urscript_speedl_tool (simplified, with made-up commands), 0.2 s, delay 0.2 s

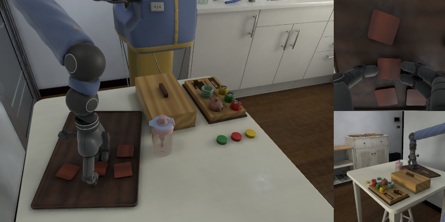R -195 623 486, 0 100 0, 3 0 100, 48, tips 0 -37 162, 15 34 161, -15 34 162. Camera 636, 2 62 78, 100 -3 0

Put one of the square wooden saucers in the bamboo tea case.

speedl(in_tool([0.000, 0.000, -0.022, 0.00, 0.00, 0.00]), a=5)
rq_move(204)
set_thumb([0.000, 0.000, 0.000])
set_index([0.000, 0.000, 0.000])
set_middle([0.000, 0.000, 0.000])
